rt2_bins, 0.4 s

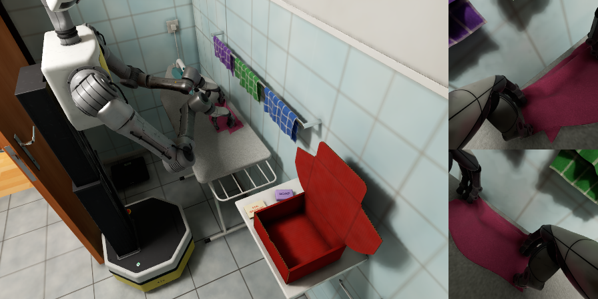R 584 16 37, 4 0 -100, 100 -1 4, 45, tips 14 20 134, 25 81 135, 7 81 135, -11 82 132. L 622 227 36, 4 0 -100, -100 7 -4, 45, tips 14 -20 134, 25 -81 135, 7 -82 135, -11 -82 132. Base. Camera 183 -1079 999, 24 67 -70, 92 -39 -6

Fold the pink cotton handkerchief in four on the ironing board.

0 128 128 125 128 128 128 144 128 128 128 128 128 128 128 128 128 128 128 128 128 128 127 128 128 128 144 128 128 128 128 128 128 128 128 128 128 128 128 128 128 128
